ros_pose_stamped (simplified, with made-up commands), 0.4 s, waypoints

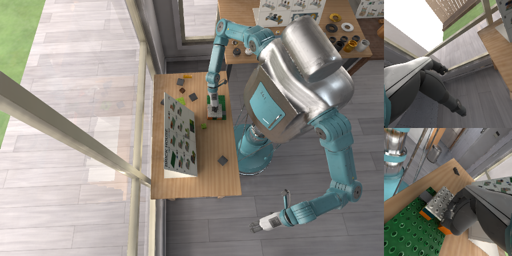R 239 -257 46, 1 2 -100, 42 91 2, 0, tips 18 38 102, 19 57 102, 6 43 72. L 399 440 281, 0 0 -100, -100 0 0, 96, tips 15 12 123, 21 -106 124, 4 -106 125. Base. Camera 648 279 1332, -15 -34 -93, -89 45 -2
right_pose: {position: {x: 0.2392, y: -0.2565, z: 0.0456}, orientation: {x: 0.215, y: 0.977, z: 0.010, w: 0.002}}
right_gripper: {position: 0.0000}
right_thumb: {thumb_x: 0.0179, thumb_y: 0.0381, thumb_z: 0.1024}
right_index: {index_x: 0.0193, index_y: 0.0571, index_z: 0.1019}
right_middle: {middle_x: 0.0064, middle_y: 0.0434, middle_z: 0.0719}
left_pose: {position: {x: 0.3994, y: 0.4403, z: 0.2807}, orientation: {x: 0.707, y: -0.707, z: 0.000, w: 0.001}}
left_gripper: {position: 0.0960}
left_thumb: {thumb_x: 0.0152, thumb_y: 0.0120, thumb_z: 0.1231}
left_index: {index_x: 0.0212, index_y: -0.1056, index_z: 0.1242}
left_middle: {middle_x: 0.0041, middle_y: -0.1062, middle_z: 0.1253}
base: {forward: 0.0000, left: 0.0000, turn_left: 0.000}

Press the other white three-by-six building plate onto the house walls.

right_pose: {position: {x: 0.2335, y: -0.2614, z: 0.0332}, orientation: {x: 0.212, y: 0.977, z: 0.000, w: -0.002}}
right_thumb: {thumb_x: 0.0182, thumb_y: 0.0388, thumb_z: 0.1042}
right_index: {index_x: 0.0184, index_y: 0.0567, index_z: 0.1059}
right_middle: {middle_x: 0.0064, middle_y: 0.0434, middle_z: 0.0689}
left_pose: {position: {x: 0.3998, y: 0.4392, z: 0.2818}, orientation: {x: 0.707, y: -0.707, z: -0.001, w: 0.000}}
base: {forward: -0.0001, left: -0.0001, turn_left: 0.000}
